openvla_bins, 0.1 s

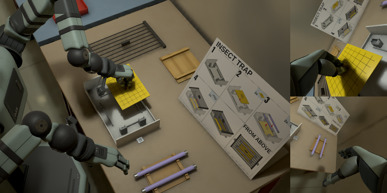R -105 195 1037, 0 58 81, 100 1 0, 81, tips 13 -10 103, 18 89 104, 3 90 105, -11 90 102. L -71 -47 1379, 6 48 88, -95 31 -10, 0, tips 13 -31 105, 18 -45 106, 4 -44 105, -11 -39 102. Base. Camera 1204, 0 -58 -81

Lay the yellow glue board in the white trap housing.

128 128 128 128 128 128 255 128 128 128 128 128 128 128 128 128 128 128 128 122 137 128 130 129 127 0 128 128 128 128 128 128 128 128 128 128 128 128 128 128 128
